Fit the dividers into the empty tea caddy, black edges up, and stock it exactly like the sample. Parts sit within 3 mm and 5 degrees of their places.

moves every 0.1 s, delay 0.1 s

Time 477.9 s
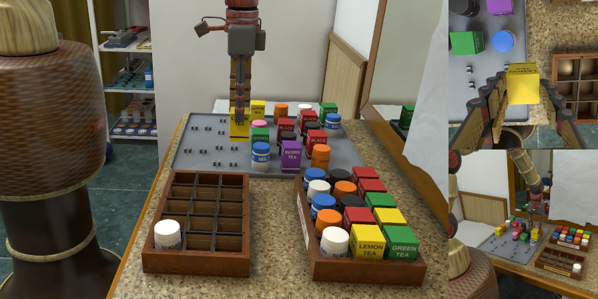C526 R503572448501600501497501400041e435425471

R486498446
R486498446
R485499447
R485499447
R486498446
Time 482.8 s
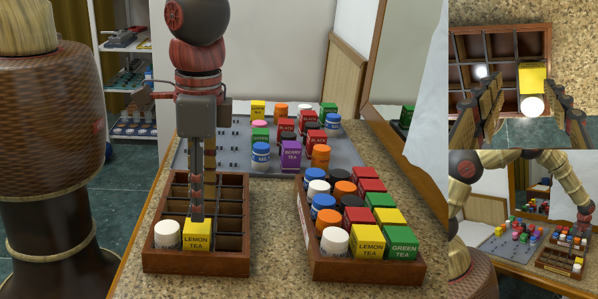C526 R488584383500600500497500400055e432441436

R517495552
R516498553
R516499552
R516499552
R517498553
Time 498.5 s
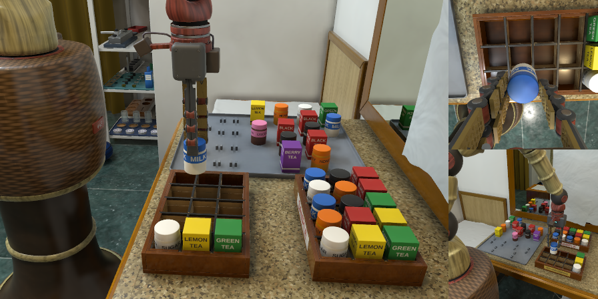C526 R481574412501600501497501400039e424425453

R486505483
R492505492
R497503498
hold
R499498501
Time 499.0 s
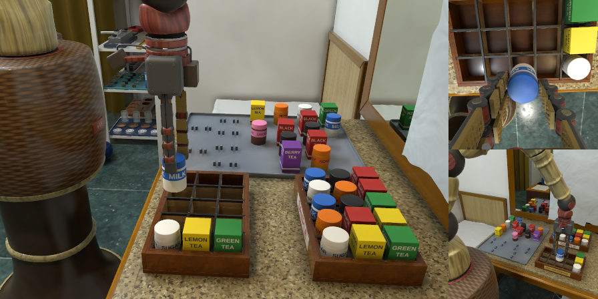C526 R474577403500600501497501400039e422427448

hold
hold
hold
R500498502
hold
hold
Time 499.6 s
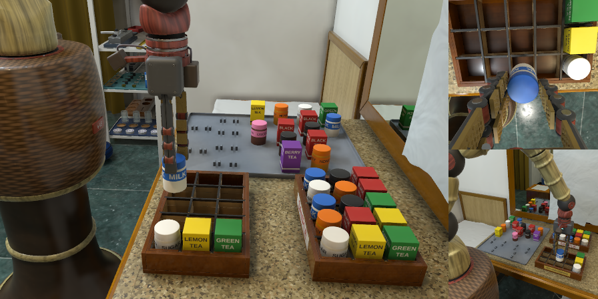C526 R474577403500600500497500400039e422427448

hold
R500506501
R500515502
R500523502500500501500
R500526501
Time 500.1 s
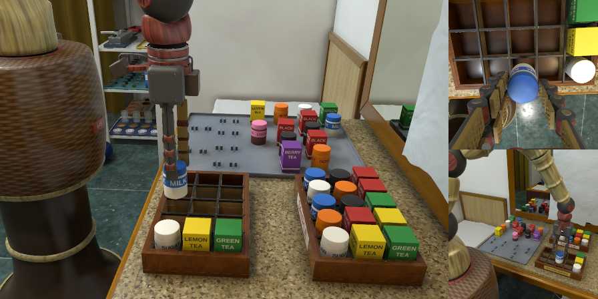C526 R474582403500600501497501400039e424429447

R499526501
R498523501
R498516501
R499509501
R500503501
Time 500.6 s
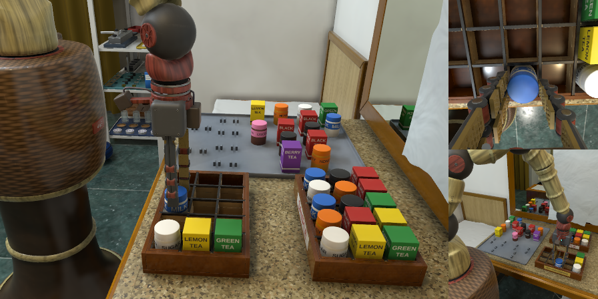C526 R474595403499600501497501400039e429438442

hold
hold
R499499501500500500515
hold
hold
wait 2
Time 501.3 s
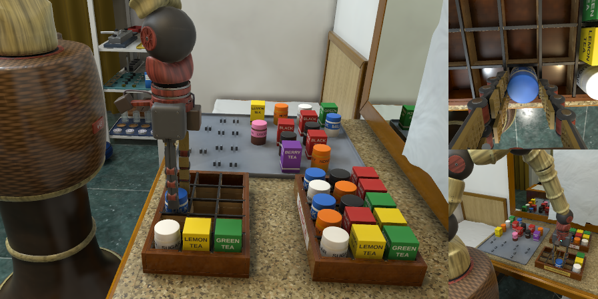C526 R474595403500600501497500400039e430439442

hold
hold
hold
hold
hold
R499490501
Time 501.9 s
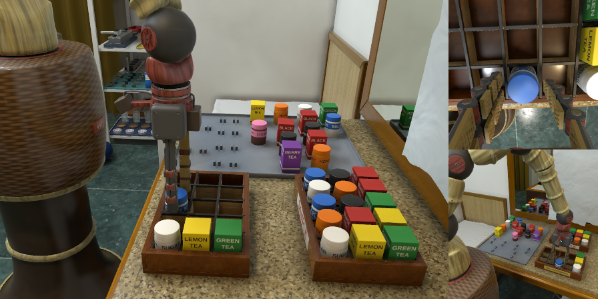C526 R474596403499600501497501400055e430439442

R500481502
R503473506
R508471513
R519476525
R529485535
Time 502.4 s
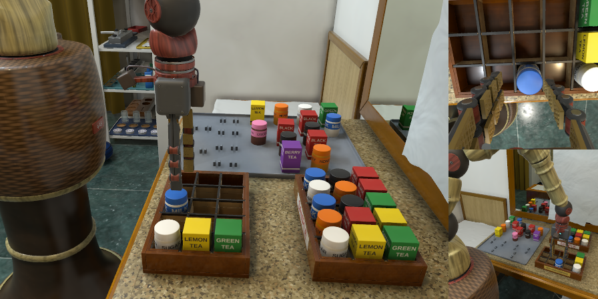C526 R479584409500600500497500400055e428431449

R534493542500500500500
R536496543
R536498543
R535498542
R535498543
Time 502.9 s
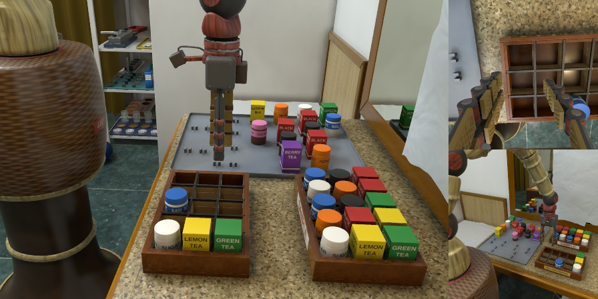C526 R496582429499600499497499400055e435431459

R535498543
R536499543
R535499543
R535498542
R535498542
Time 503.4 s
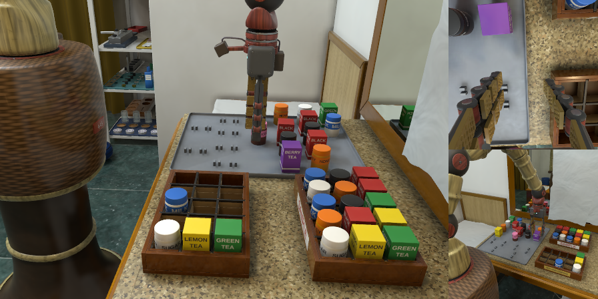C526 R515582453499600499497499400055e445435471

R535499542
R534500541
R529503535
R523505527
R514506516
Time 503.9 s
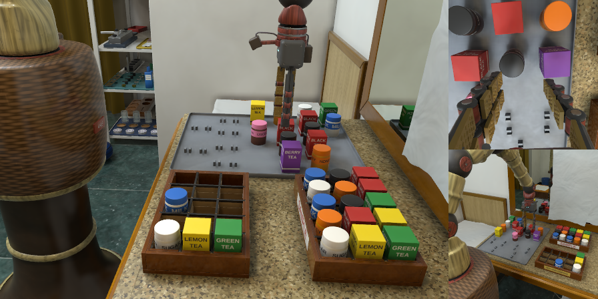C526 R533583474499600499497499400055e455442483

R506507507
R501503502
R499500500
hold
hold
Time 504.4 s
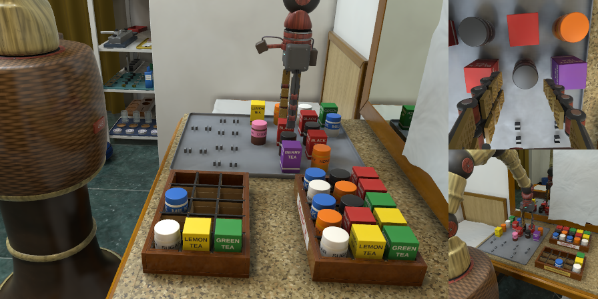C526 R536586478500600500497500400055e458445485

hold
hold
R498499498
R498499497
hold
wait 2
